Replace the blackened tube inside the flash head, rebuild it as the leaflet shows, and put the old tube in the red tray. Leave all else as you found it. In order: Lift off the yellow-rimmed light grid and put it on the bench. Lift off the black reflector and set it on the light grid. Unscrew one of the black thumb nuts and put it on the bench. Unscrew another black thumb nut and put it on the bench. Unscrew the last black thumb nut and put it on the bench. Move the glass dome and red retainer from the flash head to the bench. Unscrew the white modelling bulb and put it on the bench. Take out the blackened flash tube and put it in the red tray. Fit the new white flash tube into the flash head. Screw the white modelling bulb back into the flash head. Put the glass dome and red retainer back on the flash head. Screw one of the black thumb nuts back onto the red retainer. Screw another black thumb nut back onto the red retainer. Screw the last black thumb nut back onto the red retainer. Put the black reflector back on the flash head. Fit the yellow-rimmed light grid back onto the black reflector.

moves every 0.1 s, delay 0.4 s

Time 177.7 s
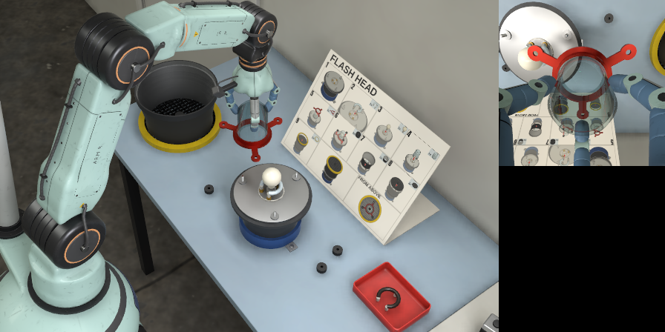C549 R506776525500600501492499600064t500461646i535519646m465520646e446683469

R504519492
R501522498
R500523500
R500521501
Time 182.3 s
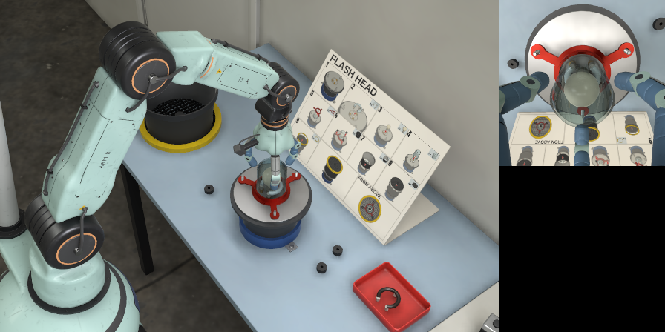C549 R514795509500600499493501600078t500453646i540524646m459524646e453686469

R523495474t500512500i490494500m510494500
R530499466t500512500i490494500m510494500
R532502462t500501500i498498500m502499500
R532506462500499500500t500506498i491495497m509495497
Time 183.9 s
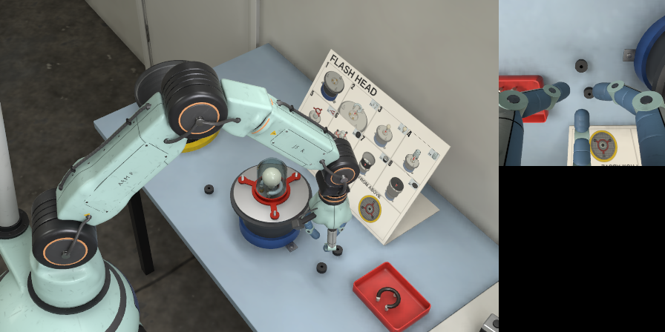C549 R545822474499600500491500600032t500475647i520512646m479512646e480704462

R499508500
hold
hold
hold
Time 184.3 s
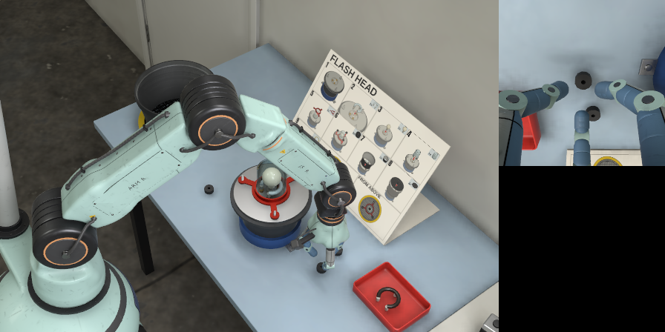C549 R545836474500600500491500600034t500475647i521512647m479512646e486711463

R500510501
R500520501t500506500i496497500m504498500
R500523501
R500519500t500506500m504497500
R499511500t500506500i496498500m504497500
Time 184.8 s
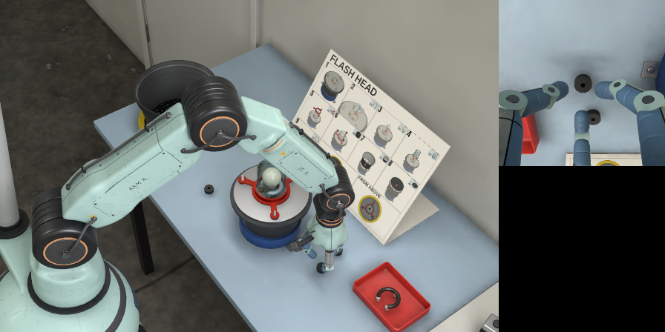C549 R545836474500600500491500600034t500475647i521512647m479512647e487712463

Rt500506500i496498500m504497500
R500500500t500504500i496498500m505498500
Rt500504498i496497498m505498498
Rt500508495i489494494m511494494
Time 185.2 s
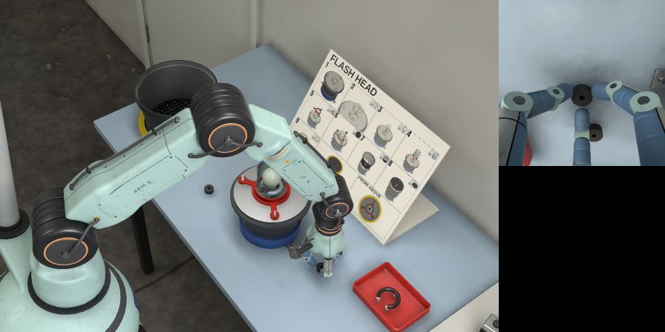C549 R545845474500600500491500600024t500481647i518510647m482510647e490717464

Rt500513493i484490490m516490490
R500499500t500513493i483490490m516490490
R500491500
R500480500i484491491m515492492
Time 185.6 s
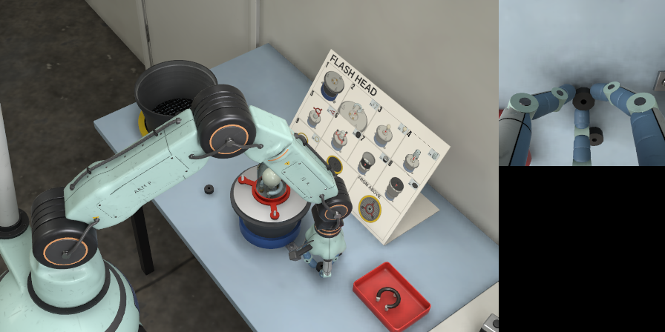C549 R545846474500600500491500600020t500484647i516509647m484510647e490717464

R500466500m515493492
R500457500
R500452500
R499450501
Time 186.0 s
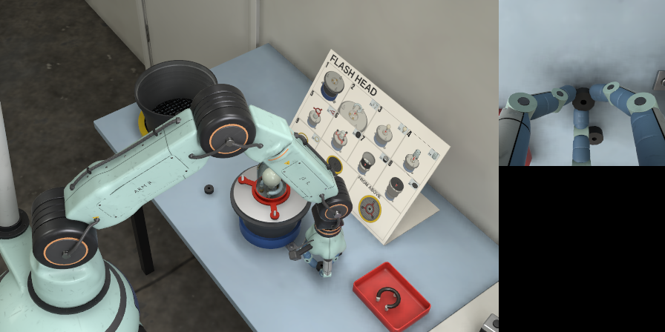C549 R544843474500600500491500600018t500484646i516509646m485508646e488714464

R495450503
R491450505
R485455509500501501500
R478459513
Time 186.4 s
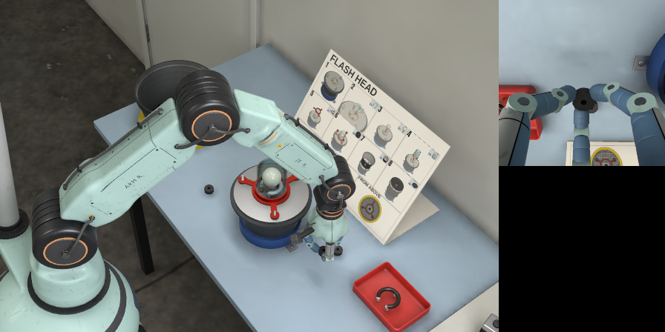C549 R544824474500600500491500600018t500485646i516509646m485508646e479703462

R471466517
R466472520
R463475521
R465479520i484490490m516493491
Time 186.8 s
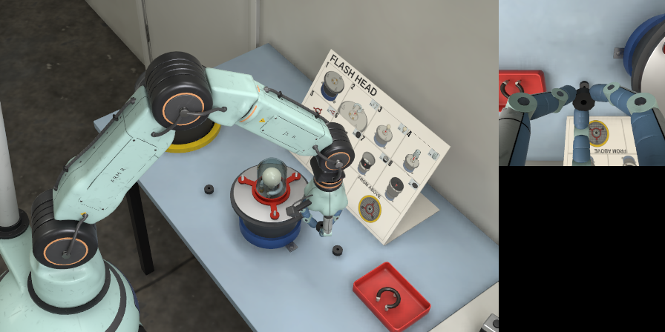C549 R539803477500600500492500600018t500485646i516509646m485508646e467692461

R472486516
R480495512501500501500
R489507507
R495518503
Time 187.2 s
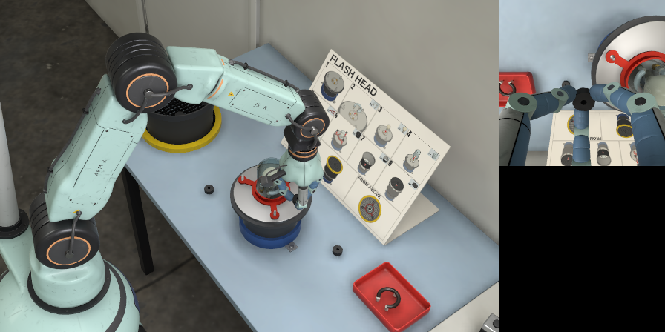C549 R524791485500600500492500600018t500485646i516509646m485508646e452683461

R499528501
R500534500
R500528500
R500519500
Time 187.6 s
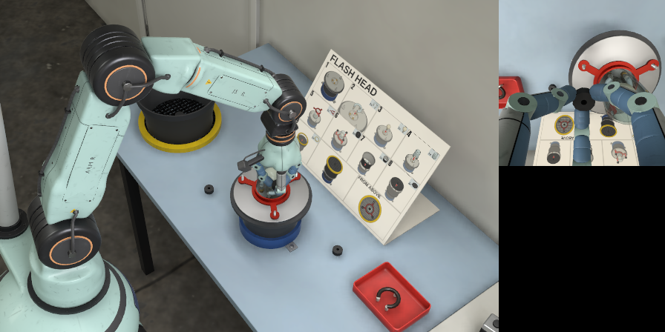C549 R516791490500600500492500600018t500485646i516509646m485509646e450682461

R500510500
hold
hold
R500500499
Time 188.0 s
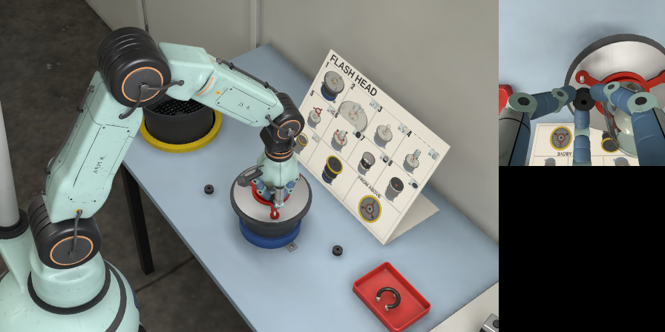C549 R516803490499600500492500600018t500485646i516509646m485509646e456686464

R499501498
R499503498
R500504499
R500505500
R500506500
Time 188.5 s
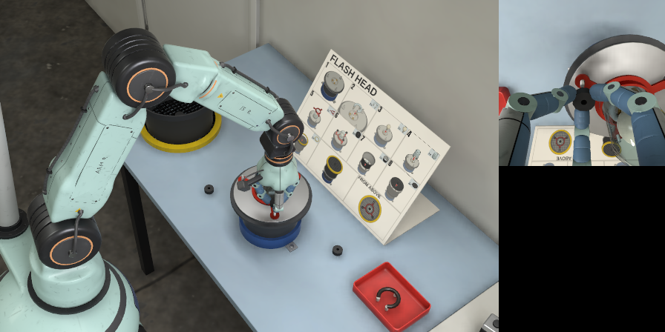C549 R516805490499600500492499600018t500485646i516509646m485509646e456686464

R500506500t500511495m516494492
R500506500
R500505500
R500505500
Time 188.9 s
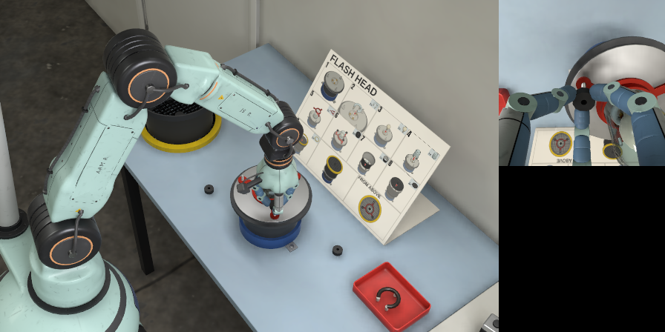C549 R516807489499600500492499600018t500485646i516509646m485509646e457687464

R499506500
R499506500
R500506500
R500506500m515492492
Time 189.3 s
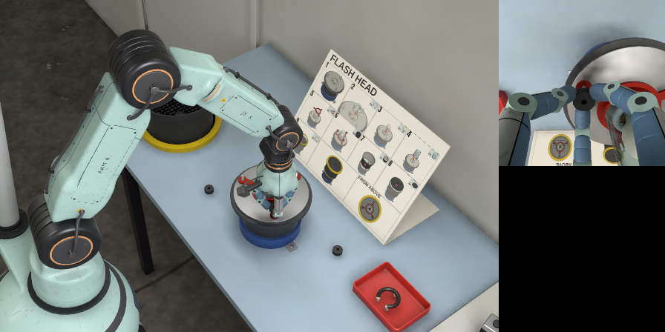C549 R516809489499600500492499600018t500485646i516509646m486509646e458687465

R499506500
R499506500
R500499500
hold
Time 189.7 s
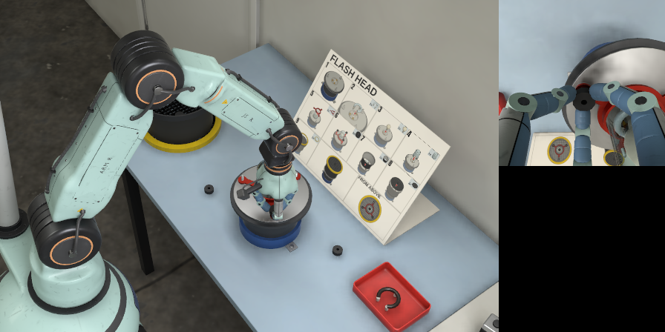C549 R516812489499600500492499600018t500485646i516508646m486510646e460688466

hold
hold
hold
hold
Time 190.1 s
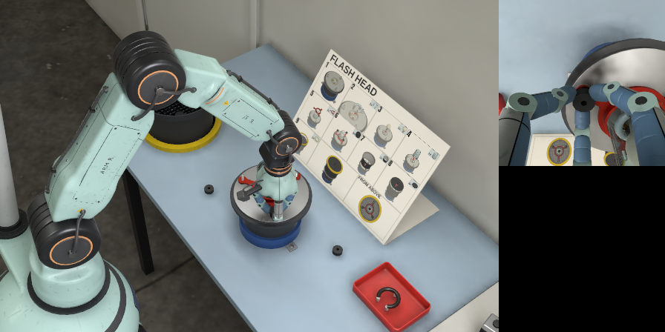C549 R516812489499600500492499600018t500485646i516508646m485509646e460689466

R499500499t500506497i491496496m508496496
Rt500501500i499500500m501500500
Rt500498500i502501500m498501500
Rt500496500i503501500m498501500
Rt500497500
hold
R498500496i499499500
